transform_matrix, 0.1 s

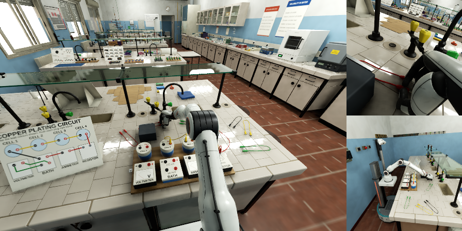R 860 86 901, 8 37 -93, 98 16 14, 0, tips 25 53 155, 26 79 157, 9 62 93, -14 58 82, -30 58 75. Base. Camera 29 141 1599, 80 -15 -59, -18 -98 0
matrix: -0.203 0.976 0.075 0.860 0.915 0.162 0.371 0.086 0.350 0.144 -0.926 0.901; gripper: 0.000; thumb: 0.025 0.053 0.155; index: 0.026 0.079 0.157; middle: 0.009 0.062 0.093; ring: -0.014 0.058 0.082; little: -0.030 0.058 0.075
base: 0.000 0.000 0.000

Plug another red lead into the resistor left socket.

matrix: -0.277 0.959 0.053 0.854 0.896 0.238 0.374 0.075 0.346 0.151 -0.926 0.911; thumb: 0.026 0.058 0.152; index: 0.027 0.074 0.155; middle: 0.009 0.063 0.090; ring: -0.015 0.060 0.080; little: -0.030 0.059 0.073
